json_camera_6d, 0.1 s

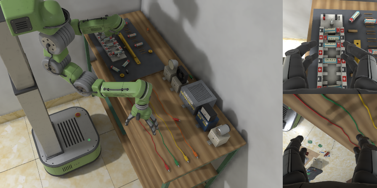R 1 157 1298, 0 69 72, 92 28 -26, 126, tips 18 -74 147, 18 74 147, -18 74 147, -18 -74 147. L -223 -388 1705, -33 5 94, 88 -33 33, 62, tips 18 39 147, 18 -39 146, -18 -39 146, -18 39 146. Base. Camera 1206, 6 -62 -78
{"right": {"position": [0.001, 0.157, 1.298], "rotation": [0.385, -0.664, 0.641, 0.923, 0.280, -0.264], "gripper": 0.126, "thumb": [0.018, -0.074, 0.147], "index": [0.018, 0.074, 0.147], "middle": [-0.018, 0.074, 0.147], "ring": [-0.018, -0.074, 0.147]}, "left": {"position": [-0.223, -0.388, 1.705], "rotation": [-0.330, -0.942, -0.063, 0.885, -0.332, 0.328], "gripper": 0.062, "thumb": [0.018, 0.039, 0.147], "index": [0.018, -0.039, 0.146], "middle": [-0.018, -0.039, 0.146], "ring": [-0.018, 0.039, 0.146]}, "base": [0.000, 0.000, 0.000]}

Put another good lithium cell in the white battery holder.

{"right": {"position": [0.001, 0.157, 1.298], "rotation": [0.384, -0.664, 0.641, 0.923, 0.281, -0.263], "gripper": 0.126, "thumb": [0.018, -0.074, 0.147], "index": [0.018, 0.074, 0.147], "middle": [-0.018, 0.074, 0.147], "ring": [-0.018, -0.074, 0.147]}, "left": {"position": [-0.203, -0.349, 1.676], "rotation": [-0.335, -0.940, -0.058, 0.880, -0.335, 0.337], "gripper": 0.053, "thumb": [0.018, 0.034, 0.147], "index": [0.018, -0.034, 0.146], "middle": [-0.018, -0.034, 0.146], "ring": [-0.018, 0.034, 0.146]}, "base": [0.000, 0.000, 0.000]}
